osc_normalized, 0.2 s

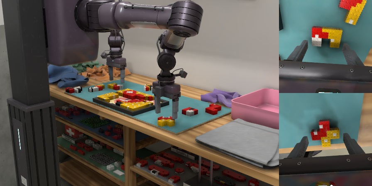R 309 -292 56, 0 0 -100, -2 -100 0, 82. L 515 272 56, 0 0 -100, -3 100 0, 82. Base. Camera -691 -1253 538, 64 72 -28, 74 -67 -2

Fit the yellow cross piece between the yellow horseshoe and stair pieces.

[0.000, 0.000, 0.000, 0.000, 0.000, 0.000, -0.50, 0.000, 0.005, -0.042, 0.000, 0.000, 0.000, -0.49, 0.000, 0.000, 0.000]
